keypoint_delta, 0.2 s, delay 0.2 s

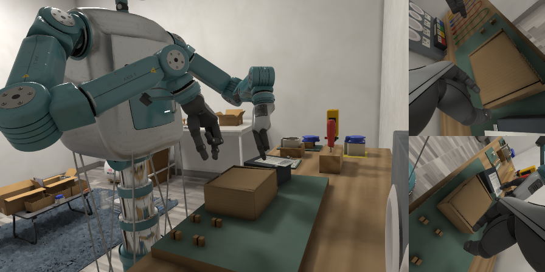R 0 157 623, 13 92 -36, 57 23 79, 13, tips 15 27 125, 15 67 125, 6 43 74. L 160 202 787, 15 97 17, 26 -21 94, 24, tips 15 -20 124, 15 -73 125, 7 -43 74. Base. Camera 1139, -1 18 98, 100 8 0

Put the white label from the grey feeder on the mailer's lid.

R500500500503501503497499496t500500499i500500500m500500500 L541546449502430598530461619t500500500i500500500m500500500
